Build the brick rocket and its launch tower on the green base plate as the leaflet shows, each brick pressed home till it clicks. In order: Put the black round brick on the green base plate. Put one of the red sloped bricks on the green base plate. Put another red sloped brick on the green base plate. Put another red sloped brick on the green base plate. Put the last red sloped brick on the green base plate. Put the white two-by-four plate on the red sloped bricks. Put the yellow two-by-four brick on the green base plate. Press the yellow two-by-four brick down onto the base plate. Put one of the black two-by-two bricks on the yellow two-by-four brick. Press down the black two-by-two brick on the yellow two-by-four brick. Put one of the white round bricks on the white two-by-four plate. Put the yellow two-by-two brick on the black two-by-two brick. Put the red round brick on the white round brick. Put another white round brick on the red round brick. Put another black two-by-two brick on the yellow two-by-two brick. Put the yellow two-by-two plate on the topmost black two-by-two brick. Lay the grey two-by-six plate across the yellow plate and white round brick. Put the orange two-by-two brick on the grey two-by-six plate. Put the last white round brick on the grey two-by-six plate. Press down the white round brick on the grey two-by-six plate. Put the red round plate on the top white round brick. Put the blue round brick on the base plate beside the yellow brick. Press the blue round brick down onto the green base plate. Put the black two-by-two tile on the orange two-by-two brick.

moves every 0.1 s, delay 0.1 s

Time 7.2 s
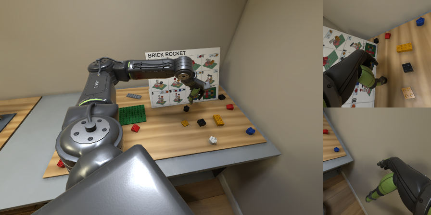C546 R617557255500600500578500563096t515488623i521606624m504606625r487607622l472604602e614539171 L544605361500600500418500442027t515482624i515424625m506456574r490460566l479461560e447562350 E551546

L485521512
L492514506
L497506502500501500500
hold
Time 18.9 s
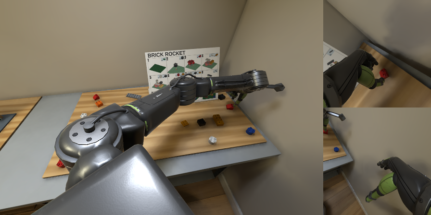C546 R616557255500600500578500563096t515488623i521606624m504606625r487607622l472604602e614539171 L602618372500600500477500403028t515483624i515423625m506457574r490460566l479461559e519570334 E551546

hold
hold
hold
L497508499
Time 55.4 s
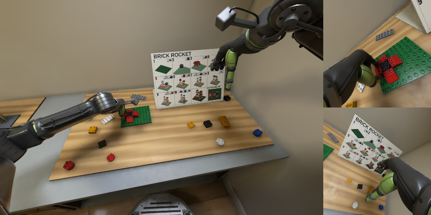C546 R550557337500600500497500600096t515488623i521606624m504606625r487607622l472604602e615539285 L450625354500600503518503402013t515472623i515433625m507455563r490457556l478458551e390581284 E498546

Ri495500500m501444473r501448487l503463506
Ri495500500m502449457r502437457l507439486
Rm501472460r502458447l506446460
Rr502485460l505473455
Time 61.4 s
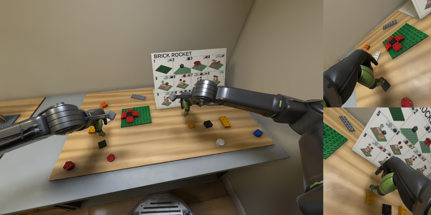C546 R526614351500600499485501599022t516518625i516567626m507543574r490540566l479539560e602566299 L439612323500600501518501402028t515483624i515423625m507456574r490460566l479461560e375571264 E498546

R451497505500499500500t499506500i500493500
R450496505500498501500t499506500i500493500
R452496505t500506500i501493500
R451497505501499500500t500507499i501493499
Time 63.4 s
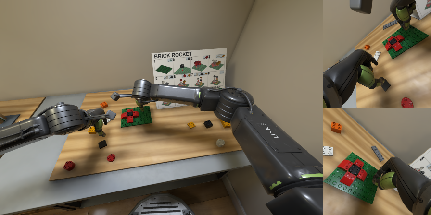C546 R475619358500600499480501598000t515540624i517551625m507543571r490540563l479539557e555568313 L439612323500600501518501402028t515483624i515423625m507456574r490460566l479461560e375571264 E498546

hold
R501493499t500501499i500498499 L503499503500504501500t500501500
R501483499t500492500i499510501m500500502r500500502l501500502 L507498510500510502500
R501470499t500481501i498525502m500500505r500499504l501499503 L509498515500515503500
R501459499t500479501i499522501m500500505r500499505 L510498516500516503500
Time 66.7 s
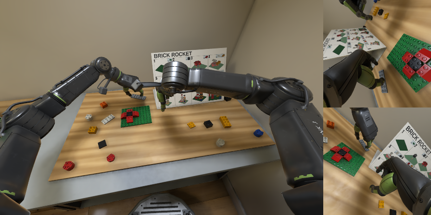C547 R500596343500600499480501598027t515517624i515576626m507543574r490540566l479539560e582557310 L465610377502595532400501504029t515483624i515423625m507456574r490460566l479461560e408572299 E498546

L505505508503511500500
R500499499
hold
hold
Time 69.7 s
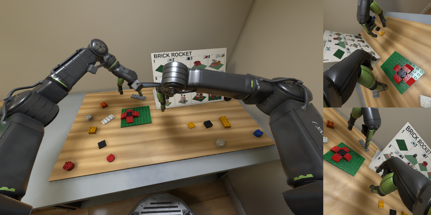C547 R500596343500600499480501598027t515517624i515576626m507543574r490540566l479539560e582557309 L462599366499600500400499504053t516499624i515406627m507456574r490460566l479461560e413563303 E498546

L492506494500481499500t500489487i500508490e475506485
L492506494500481499500t500489485i500510485e476502485
L491506494500481500500t500496491i501510483e478503484
L491506494500481500500t500498496i500503495
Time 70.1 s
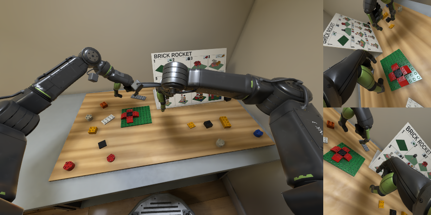C547 R500597343500600499480501598027t515517624i515576626m507543574r490540566l479539560e582557310 L459601364500600500402500478035t516487613i515418618m507456574r490460566l479461560e401566296 E498546

L492506494500481500500t500493497i500503503m500500499r500500499l500500499
L492505494500481500500t500497497i500502498m500500501r500501500l500499500
L492505494500481500500t500496500i501506496m499500500r500500499l500500499
L491506494500481500500t500501500i500499495m500500501r500500501l501500500
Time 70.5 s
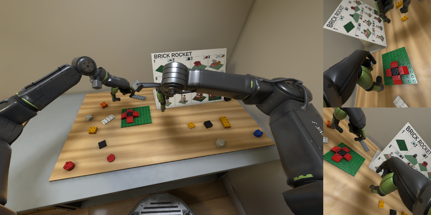C547 R500597343500600499480501598027t515517624i515576626m507543574r490540566l479539560e582557310 L454605361500600500415500448026t516481607i516424611m507456574r490460566l479461559e393567290 E498546

L491506494500480500500t501496499i501503497m500500499r500500499l500500499
L492506494500481500500t500502499i500498499m500500501r500500501l500500501
L492506494500481500500
L492506495500481500500t500503500m500500501
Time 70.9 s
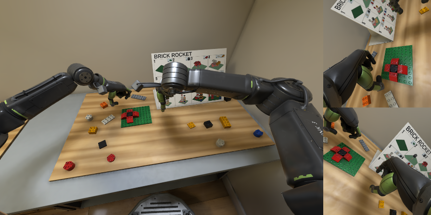C547 R500597343500600499480501598027t515517624i515576626m507543574r490540566l479539560e582557310 L450608359500600500433500425025t516481606i516425607m506456574r490460566l478461559e387568284 E498546

L491505495500480500500
L492505494500481500500
L492506494500481500500e495499494
L492506494500481500500e497499496
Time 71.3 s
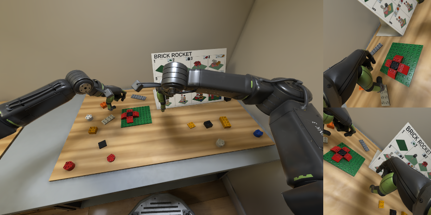C547 R500597343500600499480501598027t515517624i515576626m507543574r490540566l479539560e582557310 L446611357500600500458500409028t516483606i516424607m506456575r490460566l478461560e384568280 E498546

L492505495500481500500e498501497
L492505495500481500500
L492506494500481500500
L492506494500481500500
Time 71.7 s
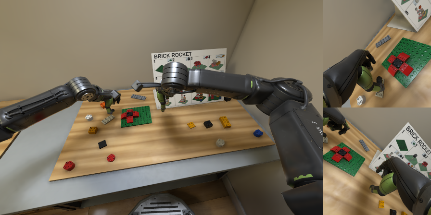C547 R500597343500600499480501598027t515517624i515576626m507543574r490540566l479539560e582557310 L442614355501600500486500401028t516483606i516424607m506456575r490460566l478461560e383569278 E498546

L492506495499480501500
L492505495499480501500
L492505495500481500500
L492506495500481500500
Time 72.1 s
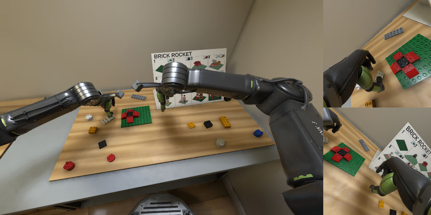C547 R500597343500600499480501598027t515517624i515576626m507543574r490540566l479539560e582557310 L438617353500600500516500401028t516483606i516424607m506456575r490460566l478461560e383571278 E498546

L492506494500481500500
L492506494500481501500
L492506495500481501500e505502506
L493507496500481500500
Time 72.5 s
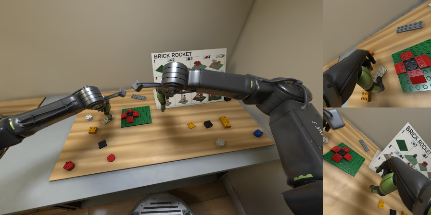C546 R500597343500600499480501598027t515517624i515576626m507543574r490540566l479539560e582557310 L434620351500600500544500410028t516483606i516424607m506456575r490460566l478461560e385573279 E498546

L493506496500481500500
L493508495500481501500
L494508496500481501500
L495508496500483500500
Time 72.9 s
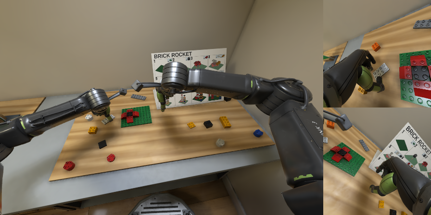C547 R500597343500600499480501598027t515517624i515576626m507543574r490540566l479539560e582557310 L430624349500600500568500427028t516483606i516424607m506456575r490460566l478461560e387575282 E498546

L498504498500490500500
L500500499
hold
L501499499500500500500
L501500499
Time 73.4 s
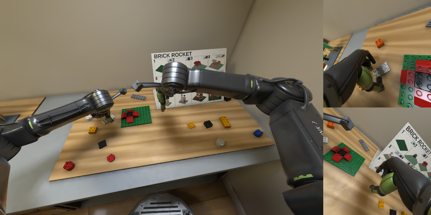C547 R500597343500600499480501598027t515517624i515576626m507543574r490540566l479539560e582557310 L429626349500600500577500436028t516483606i516424607m506456575r490460566l478461560e389577283 E498546

L501505500
L500509501
L500511501499499500500
L501510500t500495500i500505500
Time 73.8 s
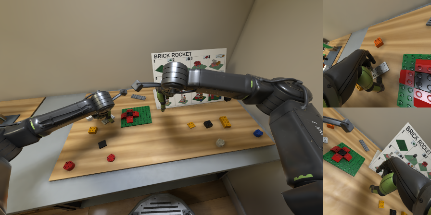C547 R500597343500600499480501598027t515517624i515576626m507543574r490540566l479539560e582557310 L429628349500600500577500436028t516483606i516424607m506456575r490460566l478461560e390578283 E498546

L501508500
L500505499
L500502499t501498500i501505500
hold
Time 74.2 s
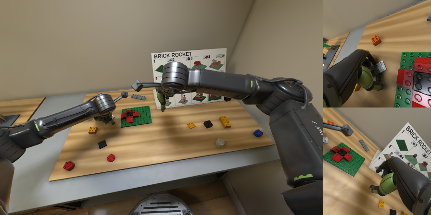C547 R500597343500600499480501598027t515517624i515576626m507543574r490540566l479539560e582557310 L429632350500600499578499437021t516478606i517428607m506456575r490460566l478461560e391580283 E498546

Lt500499500i500504501
L501500499t499504500i500504501
Li500504501
Li501505501
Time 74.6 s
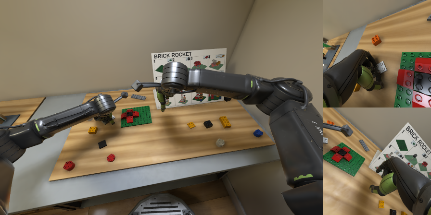C546 R500597344500600499480501598027t515517624i515576626m507543574r490540566l479539560e582557310 L429633350500600500578500437019t516478607i517433607m506456575r490460566l478461560e391580283 E498546

Li500505500
R503499499 L501499498500501500500i500505500
R512502499 L502491499500503500500t500499500i500501500e498493501
R522505498500499500500 L503482499500505500500t500495499i500502499m500500499r500500499l501500499
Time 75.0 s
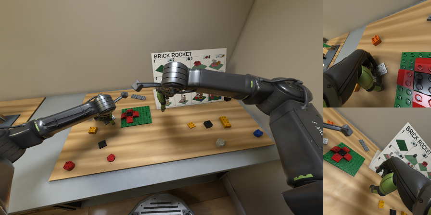C546 R500597344500600499480501598027t515517624i515576626m507543574r490540566l479539560e582557310 L429632350500600500578500437020t516482607i518437608m506456575r490460566l478461560e390580283 E498546

R534507497500498500500 L511475501500511500500t501492498i501504497m500500497r500500497l501500497
R543509496500497500500 L519476503500516500500t501492498i501507497
R547510496500497501500 L525480505501518500500i501508496m500500497r500500497l501500497
R548511497500497501500 L528486505500518500500t499494497i502511495m500500497r500500497l501500497
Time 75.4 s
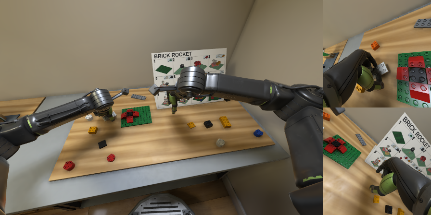C547 R514600343500600500477500597027t515517624i515576626m507543574r490540566l479539560e596560303 L433624350500600500567499425017t517477607i518435608m506456572r490460564l479461558e390575284 E498546

R548511497500497500500 L530490505500518500500i502511495m500500497r500500497
R547511497500497500500 L530493505500518500500m500500497r500500497l500500498e509496510
R547511497501497500500 L531495506500518500500m500500497r500500497l500500498e510495511
R547511497500497500500 L529497506501518500500
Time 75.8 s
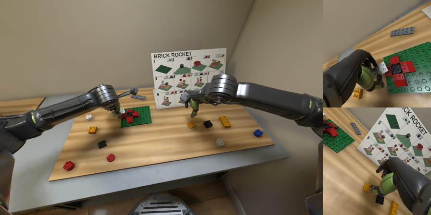C547 R535605342500600500473500596027t515517624i515576626m507543574r490540566l479539560e614562288 L446619353500600499543499410016t518477608i517435609m506456569r490460561l479461555e392574288 E498546

R544510496500497500500 L524501504501515500500m500500497r500499497l500499498
R540509497 L517504502500512500500
R530506498500499500500 L509504501500507499500m500500497
R519504499500499500500
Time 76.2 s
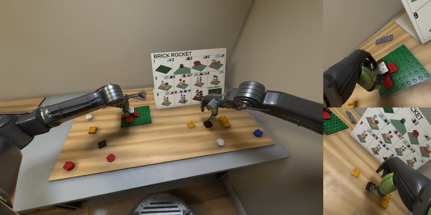C546 R555610341500600500469500595027t515517624i515576626m507543574r490540566l479539560e625562272 L457620355499600500521500402016t518477608i517435609m507456565r490460557l479460552e396574291 E498546

R510501499500499500500 Lm500499498r500499499l500499499
hold
hold
R499499499 Lt498494496r499498499l500499499
